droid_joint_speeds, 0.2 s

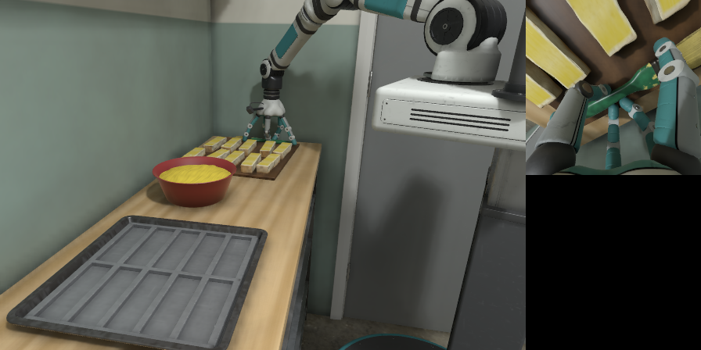R joints 26 68 62 0 50 47, 672 -294 846, 0 0 -100, 30 -95 0, 22, tips 0 -20 148, 89 -29 145, 11 15 147, -11 16 147, -96 -31 142. Torso joints 764. Base. Camera -24 903 1205, 49 -80 -34, -85 -52 2

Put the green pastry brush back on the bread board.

[0.00, 0.00, 0.00, 0.00, 0.00, 0.00, 0.81, 0.000, -0.026, -0.003, 0.006, 0.002, -0.005, 0.017, 0.021, -0.001, -0.017, 0.021, -0.002, -0.007, 0.000, -0.006, 0.000, 0.000, 0.000, 0.00]
